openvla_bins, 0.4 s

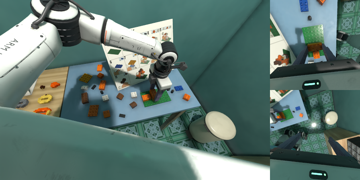R 439 -39 210, 0 54 84, 98 18 -11, 128. L 107 20 548, 0 54 84, 25 81 -53, 62. Head 12 57. Camera 513, 0 -54 -84

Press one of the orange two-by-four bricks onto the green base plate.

128 128 128 128 128 128 255 125 132 134 128 128 128 105 128 128
